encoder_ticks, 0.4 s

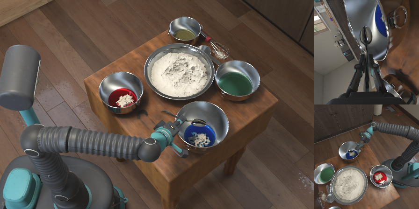R joints 0 -7 100 61 66 29, 523 184 945, 39 80 -46, -48 -25 -84, 6. Torso joints 155. Camera 542 -569 2252, -7 53 -85, 99 13 -1
2051,1964,3190,2744,2796,2373,6,155

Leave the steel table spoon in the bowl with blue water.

1941,2059,2973,2369,2931,2405,0,155
